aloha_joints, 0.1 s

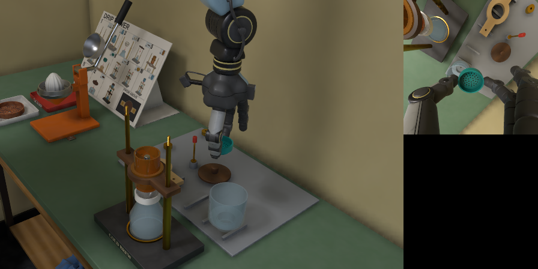R joints -2 55 4 99 -7 26 -48, 733 56 217, 1 0 -100, 53 85 1, 52, tips 0 -39 176, 30 95 176, 0 37 178, -30 96 176. Torso joints 794. Base. Camera 448 -808 771, 23 83 -51, 97 -23 6
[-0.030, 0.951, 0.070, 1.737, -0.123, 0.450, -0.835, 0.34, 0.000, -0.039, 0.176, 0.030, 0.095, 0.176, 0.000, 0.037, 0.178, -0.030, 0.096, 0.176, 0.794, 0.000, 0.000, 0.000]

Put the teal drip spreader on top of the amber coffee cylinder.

[-0.051, 0.859, 0.020, 1.883, -0.044, 0.405, -0.685, 0.25, 0.000, -0.029, 0.174, 0.030, 0.096, 0.176, 0.000, 0.024, 0.175, -0.030, 0.096, 0.176, 0.794, 0.000, 0.000, 0.000]
